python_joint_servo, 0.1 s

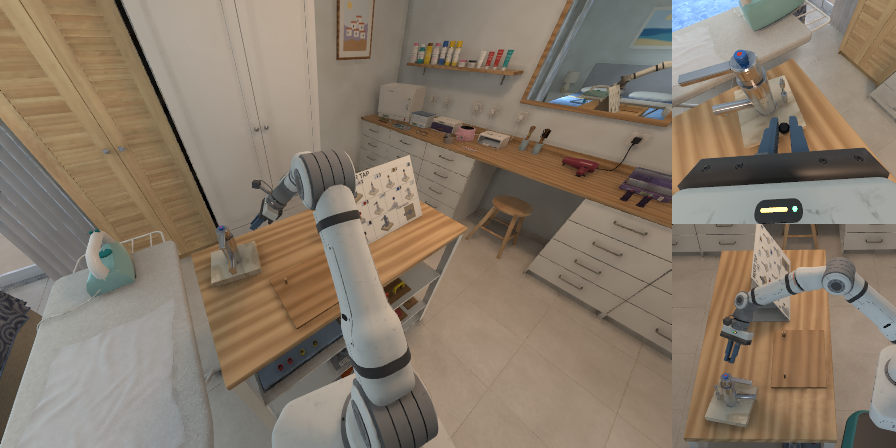R joints -2 41 83 55 58 73, 709 180 152, 14 70 -70, 98 -21 -1, 14. Torso joints 501. Base. Camera 4 120 683, 72 -27 -64, -35 -94 0
arm.servo_j([-0.039, 0.720, 1.453, 0.958, 1.009, 1.268])
arm.gripper.move(0.014)
torso.move(0.501)
base.move(0.000, 0.000, 0.000)

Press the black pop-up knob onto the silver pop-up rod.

arm.servo_j([-0.094, 0.854, 1.170, 0.871, 1.217, 1.291])
arm.gripper.move(0.000)
